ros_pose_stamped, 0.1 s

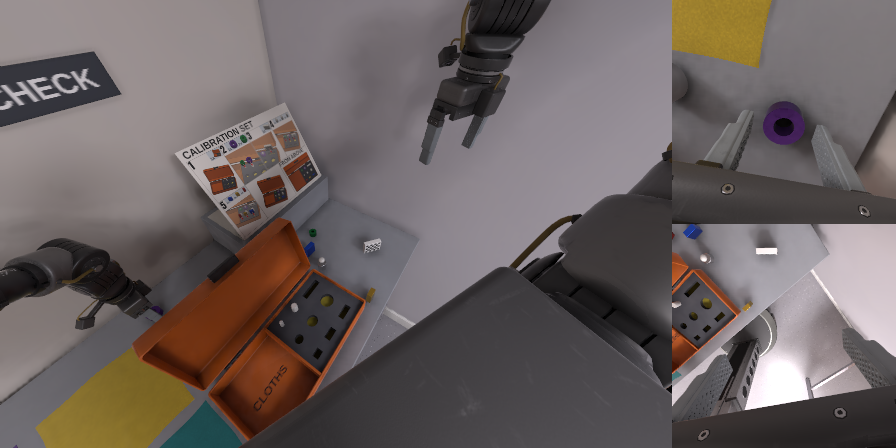R 359 -432 477, 0 0 -100, 0 -100 0, 110. L 620 315 28, 0 0 -100, 90 44 0, 59. Base. Head -30 48. Camera 119 -39 704, 58 -33 -74, -50 -87 0
right_pose: {position: {x: 0.3588, y: -0.4322, z: 0.4768}, orientation: {x: -1.000, y: 0.000, z: 0.000, w: 0.000}}
right_gripper: {position: 0.1100}
left_pose: {position: {x: 0.6196, y: 0.3155, z: 0.0282}, orientation: {x: 0.527, y: 0.850, z: -0.002, w: 0.001}}
left_gripper: {position: 0.0590}
base: {forward: 0.0000, left: 0.0000, turn_left: 0.000}
head: {pan: -0.522, tilt: 0.837}

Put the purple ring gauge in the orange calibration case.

right_pose: {position: {x: 0.3588, y: -0.4323, z: 0.4767}, orientation: {x: -1.000, y: 0.000, z: 0.000, w: 0.000}}
left_pose: {position: {x: 0.6197, y: 0.3154, z: 0.0181}, orientation: {x: 0.527, y: 0.850, z: -0.001, w: 0.002}}
base: {forward: -0.0001, left: 0.0000, turn_left: 0.000}
